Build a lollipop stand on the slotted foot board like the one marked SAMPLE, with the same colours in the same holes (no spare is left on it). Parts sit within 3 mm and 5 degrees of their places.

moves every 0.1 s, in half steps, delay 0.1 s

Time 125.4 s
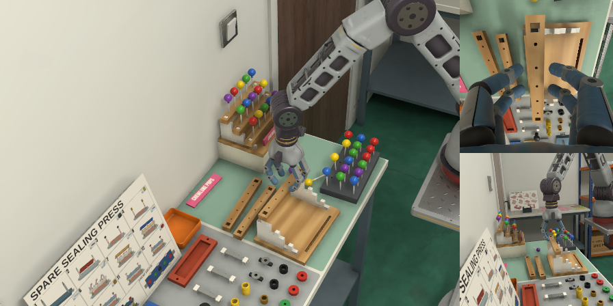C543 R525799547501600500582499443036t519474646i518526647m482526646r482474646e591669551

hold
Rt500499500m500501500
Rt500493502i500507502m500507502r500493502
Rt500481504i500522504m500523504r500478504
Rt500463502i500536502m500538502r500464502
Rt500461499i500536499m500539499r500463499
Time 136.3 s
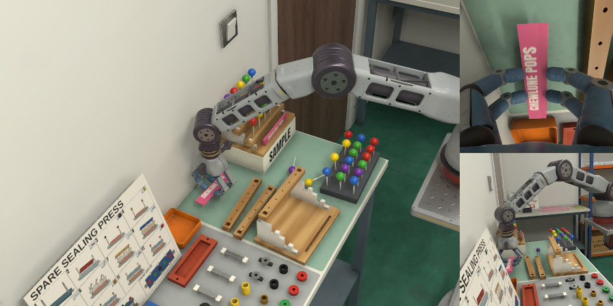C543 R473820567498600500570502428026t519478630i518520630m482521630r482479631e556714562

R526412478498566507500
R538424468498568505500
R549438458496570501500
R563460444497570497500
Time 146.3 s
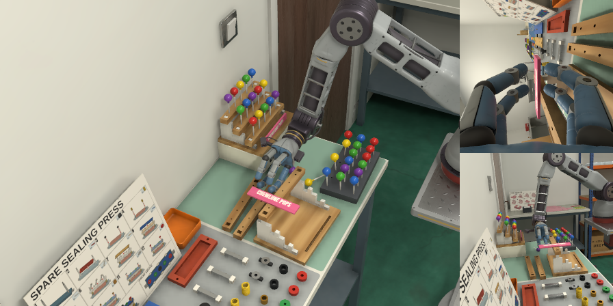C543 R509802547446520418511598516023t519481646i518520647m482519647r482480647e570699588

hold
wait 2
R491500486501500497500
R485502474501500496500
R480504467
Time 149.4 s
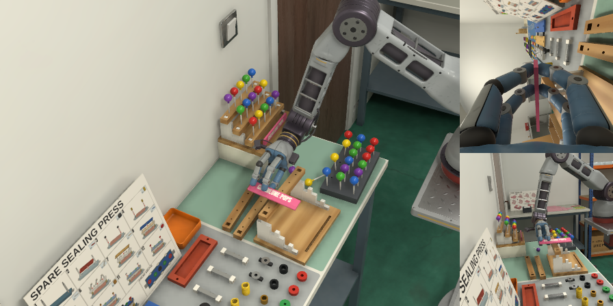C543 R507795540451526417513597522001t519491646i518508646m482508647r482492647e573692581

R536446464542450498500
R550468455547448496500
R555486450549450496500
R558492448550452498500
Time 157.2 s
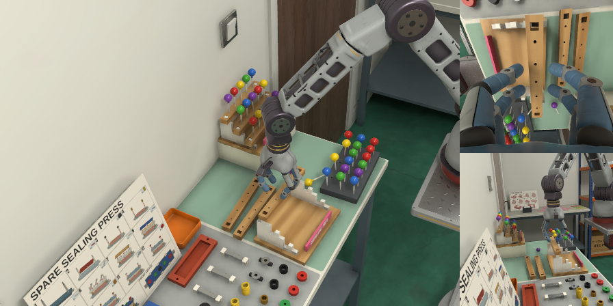C543 R519798537500600500417500556035t519474647i518526647m482526646r482474646e588672547

hold
hold
R497516499
R497532497
R497540497500502500500
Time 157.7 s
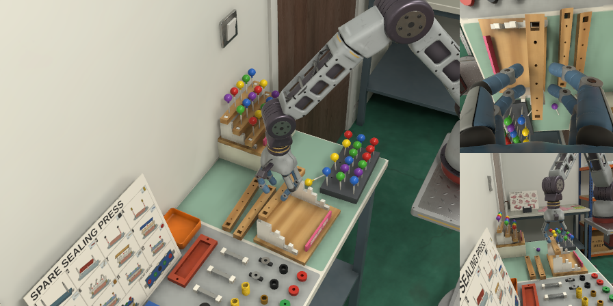C543 R518800537500600500417500556035t519474647i518526647m482526646r482474646e587673546

R499530498
R500520500
hold
hold
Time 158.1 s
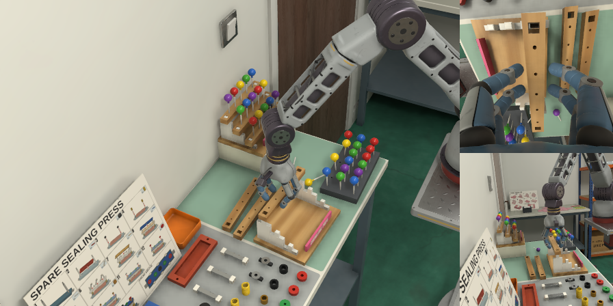C543 R518805536500600500418499557035t519474647i518526647m482526646r482474646e584675546

Rt500502500i500498500m500499500r500501500
Rt500505500i500495500m500495500r500505500
Rm500492500r500508500
Rt500505500i500495500m500496500r500505500
Rt500505500i500495500m500496500r500505500
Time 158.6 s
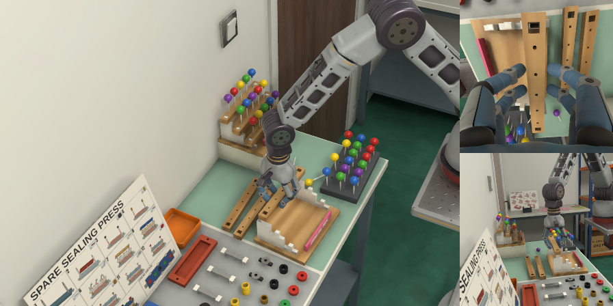C543 R518805536500600500418499557026t519479647i518521647m482520646r482480647e584675546

Ri500495500m500501500r500501500
Rt500505498i500492497m500492497r500508497
Rt500510496i500484494m500483494r500517494
Rt500515493i500477489m500476490r500523490
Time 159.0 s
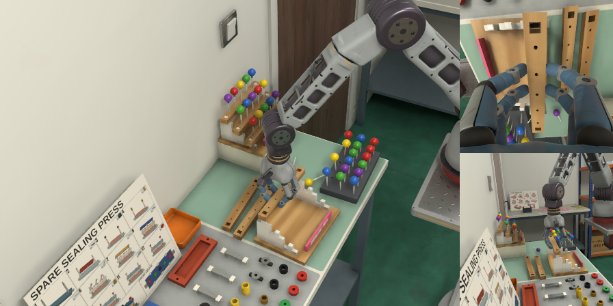C543 R518805536500600500418499557022t519481646i518519646m482519646r482481646e584675546

Ri500478491
Rm500478491
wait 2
R502476499
R509460495
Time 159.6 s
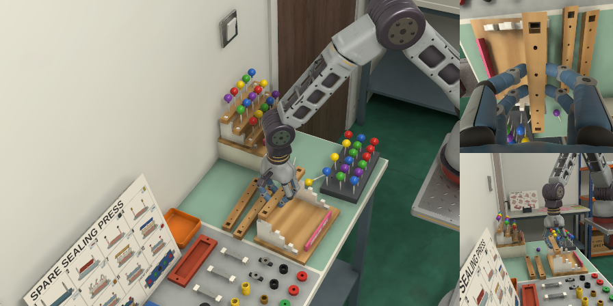C543 R518804536500600500418500557020t519482646i518518646m482518646r482482646e585675546

R530482477
R552526461500500500500
R563552451
R562556453
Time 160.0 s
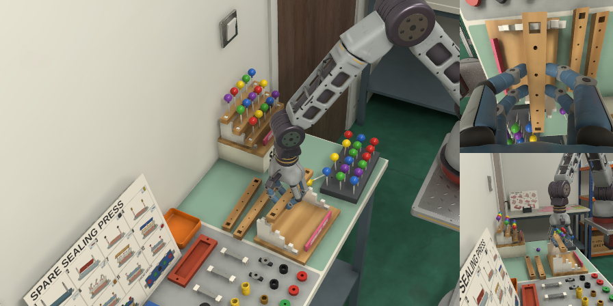C543 R529807529499600500418499557020t519482646i518518646m482518646r482482646e589672542

R550554462
R537548472500498500500
R520542485
R508536493
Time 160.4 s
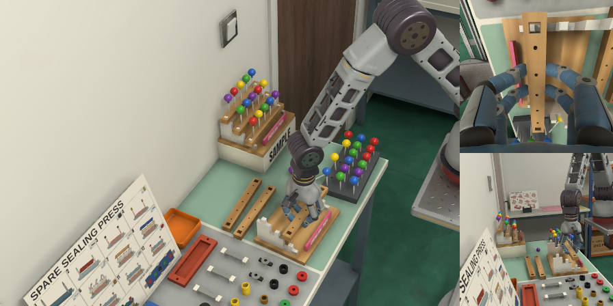C543 R535816524499600501417499556020t519482646i518518646m482518646r482482646e586675537

R502522499
R500508500
hold
hold
hold
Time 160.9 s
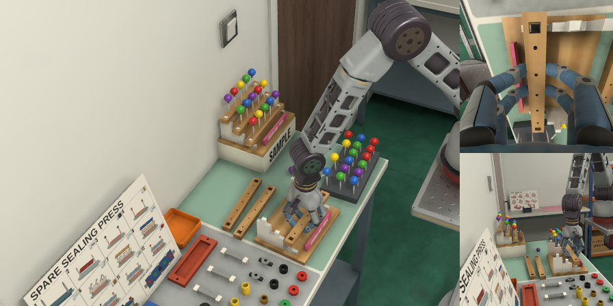C543 R535819524499600501417499556020t519482646i518518646m482518646r482482646e585676537

R500504500501500497500
R500506500
R500506500501502497500
R500502500
hold
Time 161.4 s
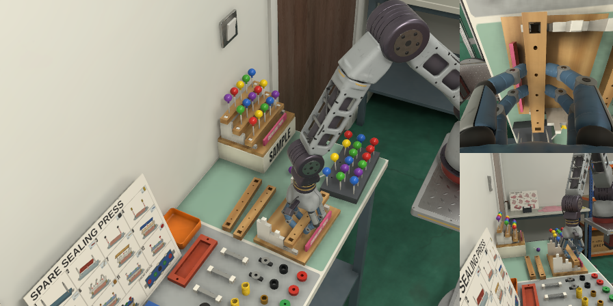C543 R535820524501600501418500557020t519482646i518518646m482518646r482482646e584677537

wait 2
R500500500
R499504498502498499500
R499506498
R500508500
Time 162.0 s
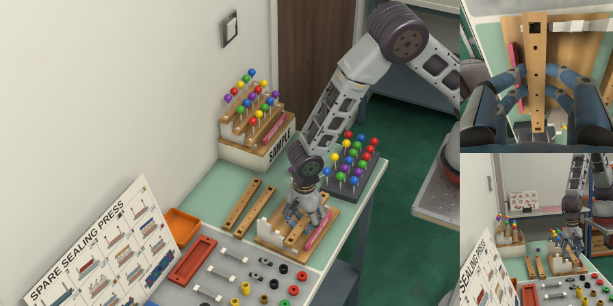C543 R535821524501600502417500556020t519482646i518518646m482518646r482482646e583678536

R501506502
R500508500
R500508500
R500510500
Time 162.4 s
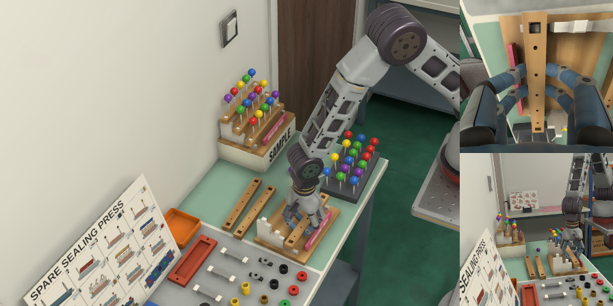C543 R535822524501600502417500556020t519482646i518518646m482518646r482482646e582679536

R500510500
R500510500
R500510500
R500510500
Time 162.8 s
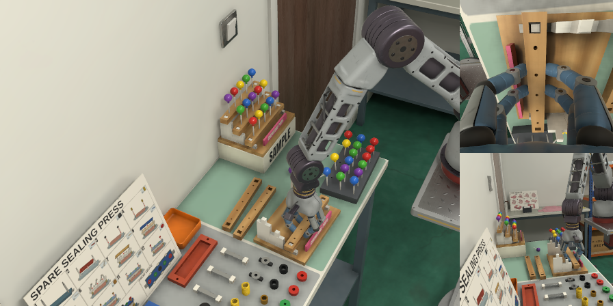C543 R535824524501600502417500556020t519482646i518518646m482518646r482482646e581680536

R500508500
R500504500
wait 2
Rt500507497i500489496m500489496r500511496
Rt500500501i500499500m500499500r500501500
Rt500499500i500501500m500501500r500499500
hold
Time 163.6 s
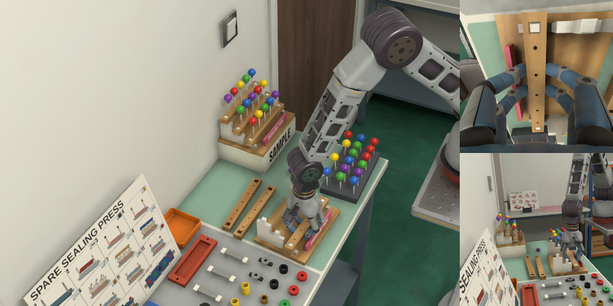C543 R535825524501600502417500556024t519480646i518520646m482520646r482480646e581680535

Rt500500499i500501500m500501500r500499500
Rt500499500
R500502500t500497500i500502500m500502500r500498500
Ri500502500m500502500r500498500
Rt500499500
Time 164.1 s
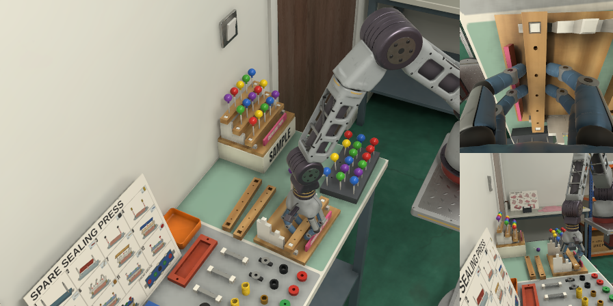C543 R535825524501600502417500556028t519478646i518522646m482522646r482479646e580681535

Rr500497500
hold
Rm500499500
hold
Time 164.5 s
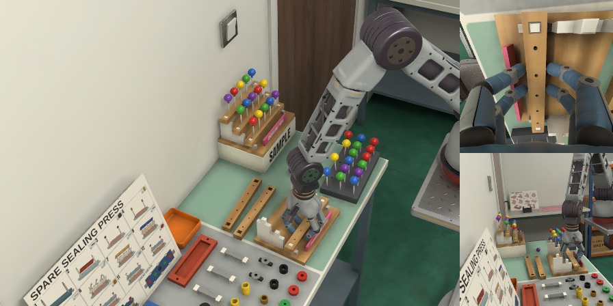C543 R535825524501600502417500556029t519478646i518523646m482522646r482478646e580681535

hold
R500474500
R493452504
R464448519498498501500t500499500m500501500
R432468536i500501500m500502500
R409484548500498500500
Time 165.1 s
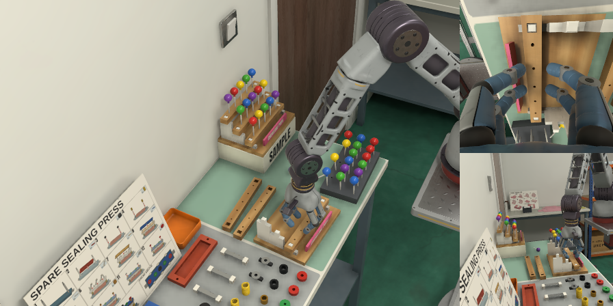C543 R531818526501600501417500556029t519478646i518523646m482522646r482477646e582678539

R402492553500496500500t500499500
R398498554500494500500
R402500553498494501500
R414510546499496503500
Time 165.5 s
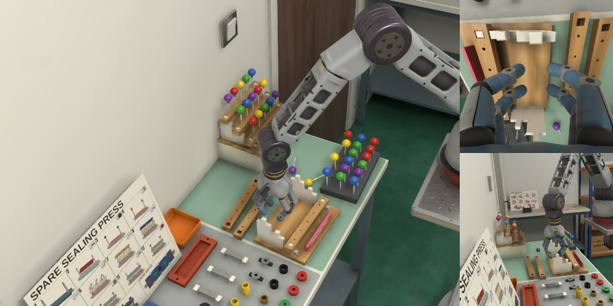C543 R511816536501600501415500553031t519477646i518523646m482524646r482477646e574686546

R433522538499496503500
R460536520
R486540507
R500526500
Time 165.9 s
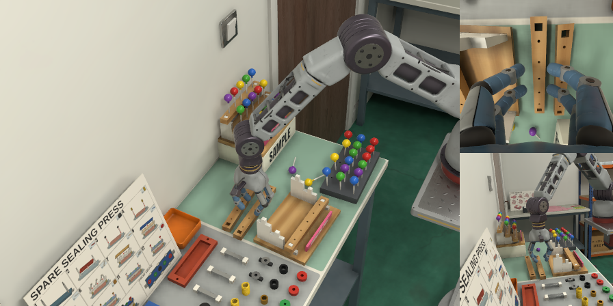C543 R499821543501600500414501551031t519476646i518524646m482524646r482477646e567694548

R500510500501500502500
hold
hold
hold
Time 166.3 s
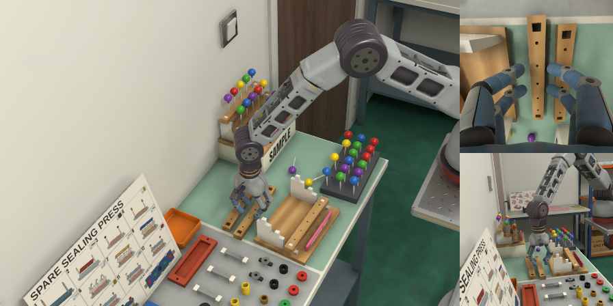C543 R499823543500600500414500551031t519476646i518524646m482524646r482477646e567694548

R500516500
R497532499498502501500
R497540499
R500534500
R500520500
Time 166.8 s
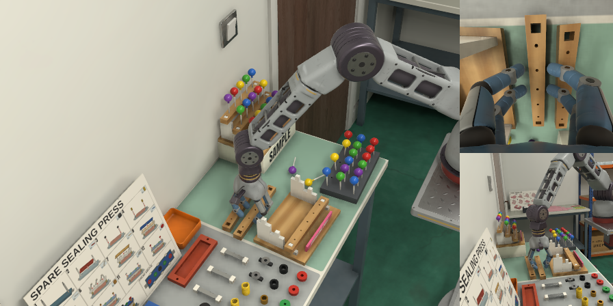C543 R499829542500600499415500552031t519476646i518524646m482524646r482477646e564698548

hold
hold
Rt500501500i500499500m500499500
Rt500504500i500496500m500496500r500504500
hold
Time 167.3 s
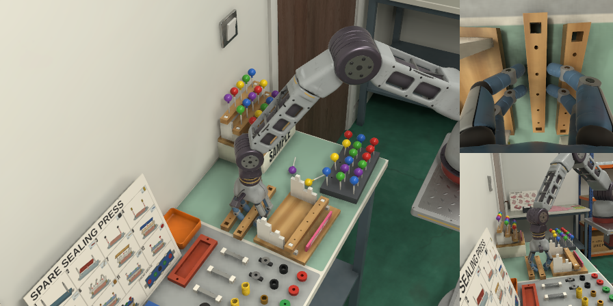C543 R499831542499600499415500552029t519478646i518522646m482523646r482477646e564699548

Rt500504500i500496500m500496500
Rt500504500i500496500m500496500r500504500
Rt500499500i500501500m500501500
Rt500501500i500499500m500499500r500500501
R500502500t500506498i500490497m500491497r500508498
Rt500513495i500481493m500481493r500517493
Rt500516493i500476490m500477490r500522490
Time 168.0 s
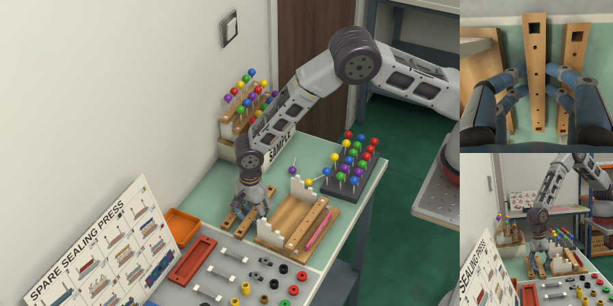C543 R499831542499600499415500552022t519481646i518519646m482520646r482481646e564699548

Rt500515494m500478491
hold
hold
R500474500
R502446499
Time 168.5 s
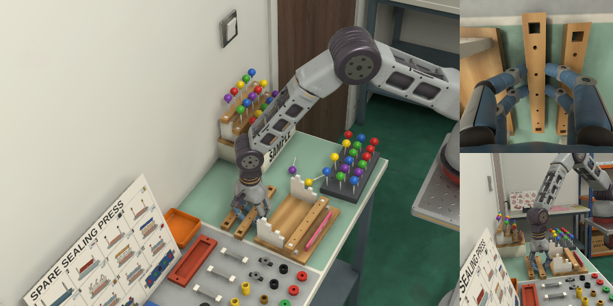C543 R499830542500600499415500552020t519482646i518518646m482519646r482482646e564698548

R506416498499502504500
R511406496501506508500
R524396490499508511500
R537402483499508509500
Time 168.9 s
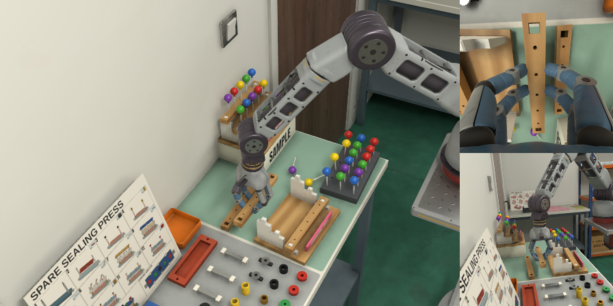C543 R501812541494600499416496555020t519482646i518518646m482519646r482482646e574685548

R562426472499506504500
R584456461
R596482452500500494500
R590500454501498491500
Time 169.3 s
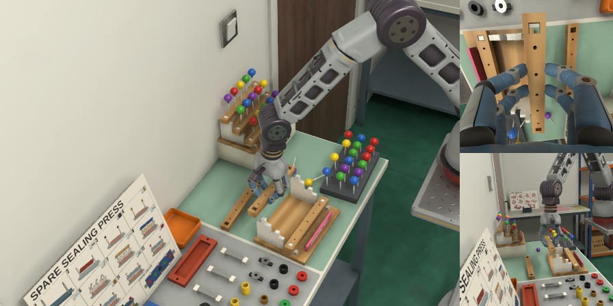C543 R516801534493600499418494557020t519482646i518518646m482519646r482482646e588672545

R569526466502500489500
R543544479501500489500
R518550492
R507540496501500496500
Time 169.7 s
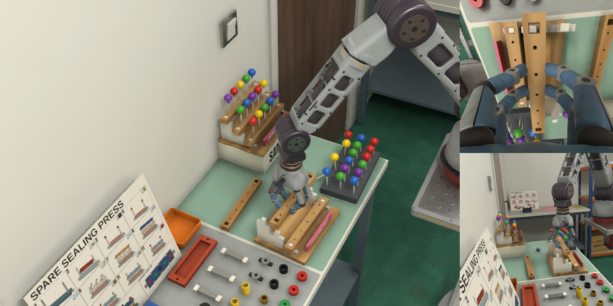C543 R527809530499600500418499557020t519482646i518518646m482519646r482482646e587673542

R502522499
R500508500500500500500
hold
hold
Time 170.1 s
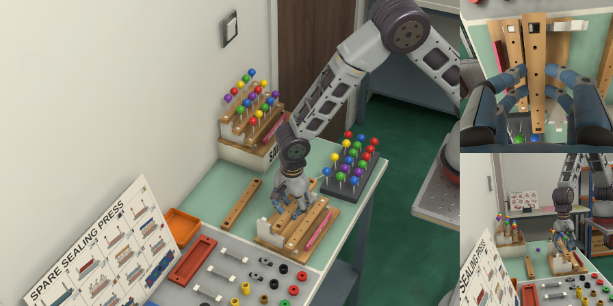C543 R527811530500600500418500557020t519482646i518518646m482519646r482482646e586675541

R496504501498500501500
R494506502
R496506501
hold
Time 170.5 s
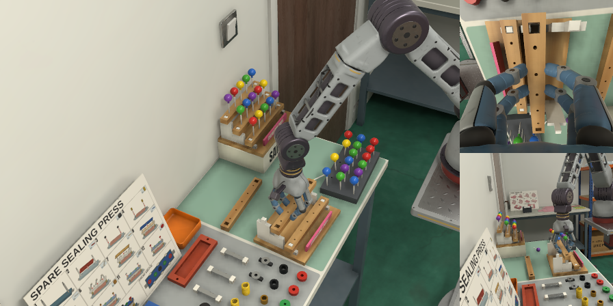C543 R526812530499600499418500557020t519482646i518518646m482519646r482482646e585675542

hold
R500502500500502500500
R500506500
R502510499
R502508499
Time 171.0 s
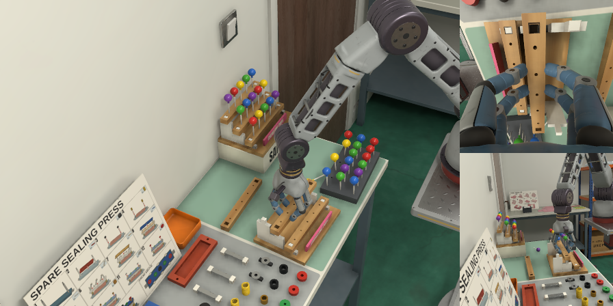C543 R526813530499600499418500558020t519482646i518518646m482519646r482482646e584676542

R500506500
R500506500
R500510500
R500510500
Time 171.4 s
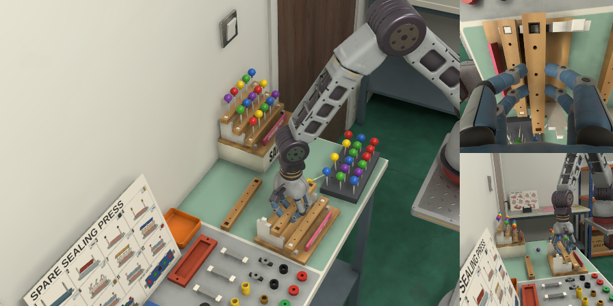C543 R526815530499600499418500557020t519482646i518518646m482519646r482482646e583677541

R499510498
R500510500
R500510500
R500510500
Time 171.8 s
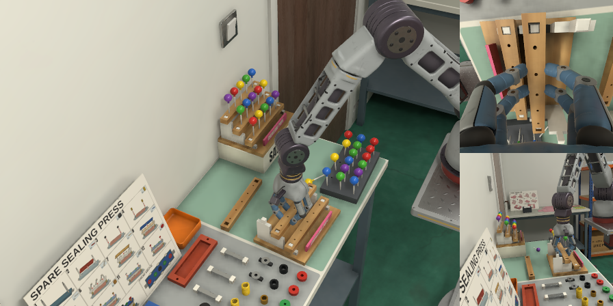C543 R526817530499600499418500557020t519482646i518518646m482519646r482482646e582678541

R500508500
hold
R500500500
hold
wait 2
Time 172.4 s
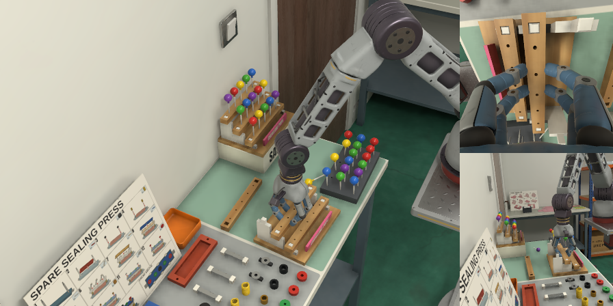C543 R526817530499600499418500557020t519482646i518518646m482519646r482482646e582678541

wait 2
Rt500511496i500484494m500485495r500514495
Rt500503499i500495499m500495499r500504499
Rt500499500i500501500m500501500r500499500
hold
Rt500499500i500501500m500501500
Rr500499500
Rt500497500i500503500m500503500r500497500
Rt500494500i500506500m500505500r500494500
Rt500495500m500505500
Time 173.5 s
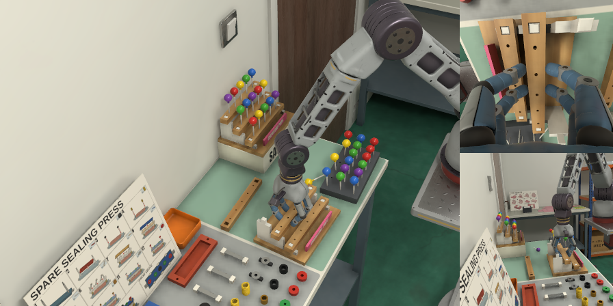C543 R526817530499600499418500558030t519477646i518522647m482523646r482478646e582678541

hold
hold
hold
R500478500
R495458504
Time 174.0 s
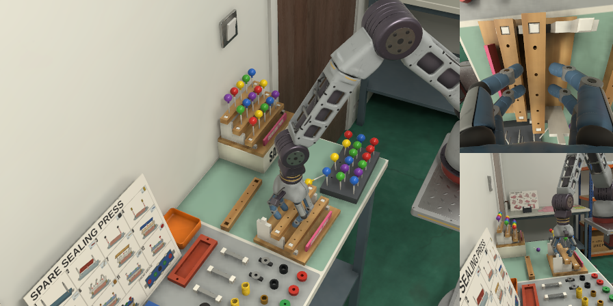C543 R526816529499600499418500558036t519474646i518526647m482526646r482474646e582678541

R472456518500498500500
R446476533499496498500
R426500544501496497500
R418512549501496497500
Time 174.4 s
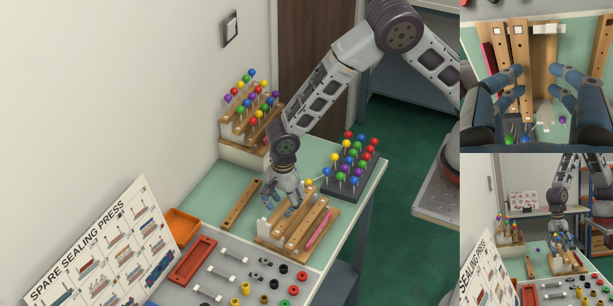C543 R517811535500600499417501556036t519474646i518526647m482526646r482474646e581678545

R412518551502494499500
R412518551500494500500
R414518551500494500500
R418522549501492502500
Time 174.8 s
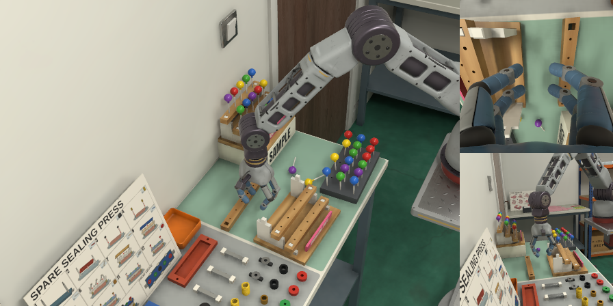C543 R500814545501600499415502553036t519474646i518526647m482526646r482474646e571689550

R433530540
R453538529501496502500
R475542515
R491538505
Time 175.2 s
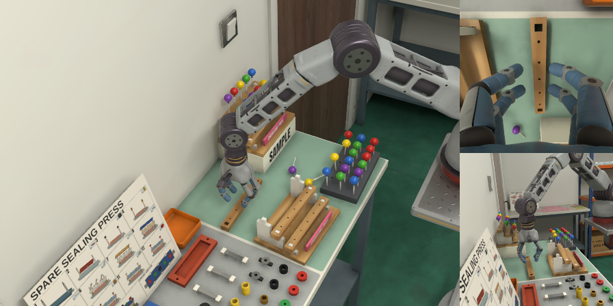C543 R489822551501600500413501550036t519474646i518526647m482526646r482474646e563700554

R500524500
hold
hold
R499516498
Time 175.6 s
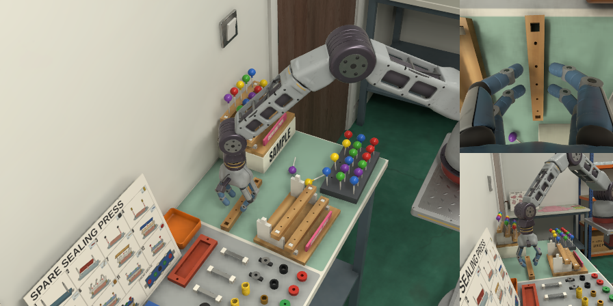C543 R489824551500600500413500550036t519474646i518526647m482526646r482474646e562701553

R497532499
R497540499
R499532498499498503500
R500520500
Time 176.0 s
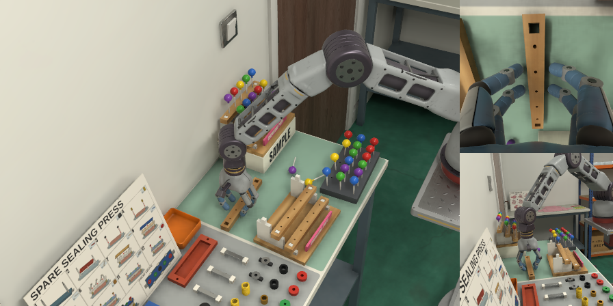C543 R489830551500600499413500549036t519474646i518526647m482526646r482474646e560705553

R502508499500500500500
hold
Rt500501500i500498500m500499500r500501500
Rt500504500i500495500m500495500r500504500
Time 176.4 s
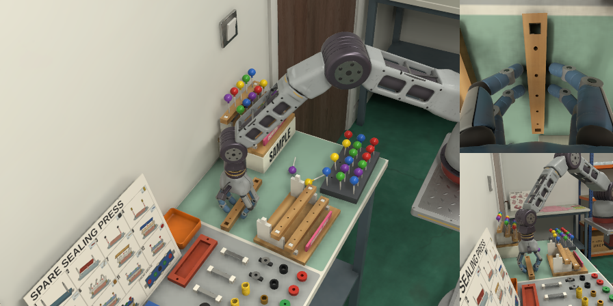C543 R489832551500600500413500549036t519474646i518526647m482526646r482474646e560706553

Rt500508500i500492500m500492500r500508500
Rt500509500i500495500m500494500r500509500
Rt500504500i500495500m500496500r500504500
Rt500499500i500499500m500499500r500499500
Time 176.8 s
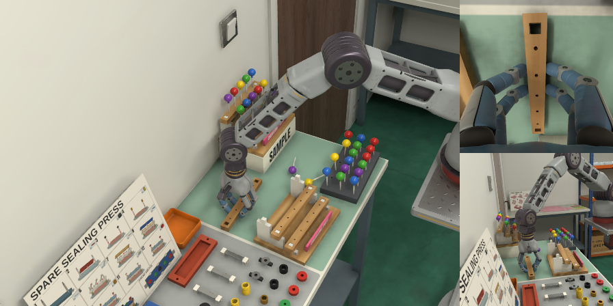C543 R489831551500600500413500549024t519481647i518521647m482521647r482481647e560706553

Rt500505498i500489496m500490497r500507497
Rt500512496i500482493m500482494r500517494
Rt500517493i500477490m500477490r500523490
Rm500479491
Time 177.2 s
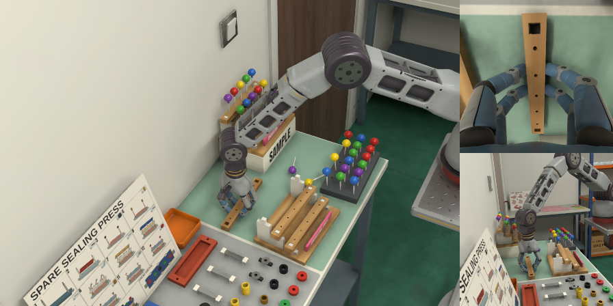C543 R489832551500600500413500549021t519482646i518518646m482518646r482482646e560706553

Rt500515494r500522491
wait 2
R500474500
R504446499
R520418489501504502500
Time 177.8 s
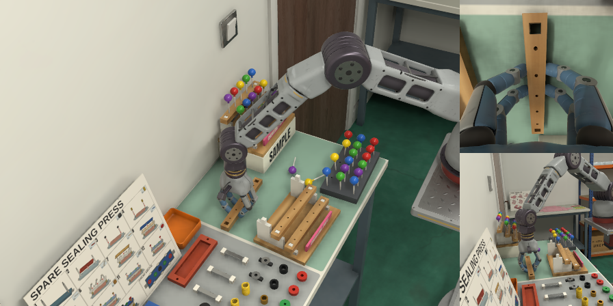C543 R489827551500600499413500549020t519482646i518518646m482518646r482482646e562703553

R537412479499508503500
R562416466501508502500
R577430459499506498500
R587440451501506496500
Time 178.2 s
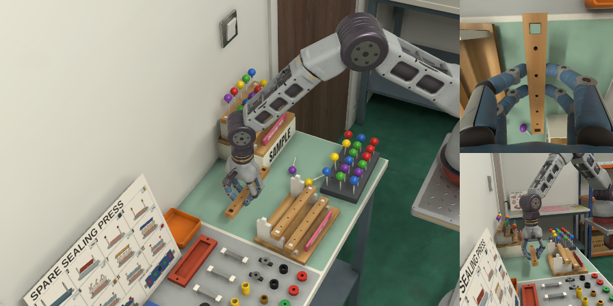C543 R500811545498600500415499553020t519482646i518518646m482518646r482482646e573686550

R585442452
R576452457499504498500
R562466466
R537496479
